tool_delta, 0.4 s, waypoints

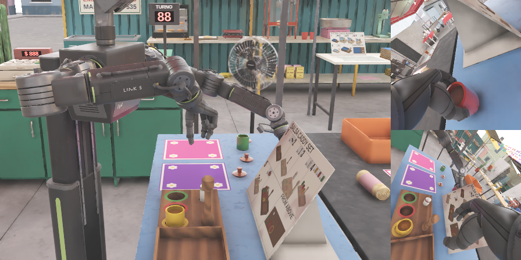R 8 350 1030, 0 100 0, 62 0 78, 44, tips 13 11 104, 20 67 105, 5 68 105, -8 34 56, -17 33 50. L 349 617 1489, 0 100 0, -52 0 85, 49, tips 13 -8 105, 20 -69 105, 5 -69 105, -8 -34 52, -17 -33 47. Base. Camera 670, 0 31 95, 100 0 0

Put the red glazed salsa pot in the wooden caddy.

R501500500500500500501t499500500m500500500r500500499l500500500 L514500423500500503485t501480497i499511499m500510498r500500497l500500498 B500500500
